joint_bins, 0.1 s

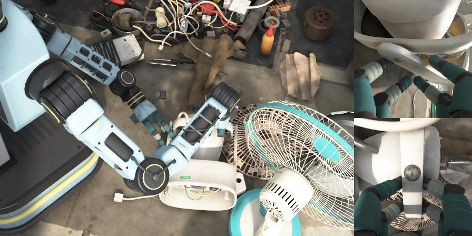R joints 11 46 -8 93 57 -88 -34, 469 -367 173, 13 20 -97, 73 65 23, 0, tips 18 -8 128, 19 6 128, -19 7 128, -19 -7 128. L joints 38 -12 -89 38 141 -25 53, 368 -267 89, 0 -91 -41, -31 -39 87, 48, tips 19 30 131, 19 -34 131, -19 -8 131, -19 8 131. Torso joints 65. Camera -311 -932 1629, 41 38 -83, 72 -70 4

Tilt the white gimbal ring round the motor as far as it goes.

128 128 128 128 128 128 128 1 128 128 128 127 129 129 127 129 129 128 128 128 128 128 128 128 128 128 128 105 128 127 128 128 129 128 128 126 128 128 130 128 128
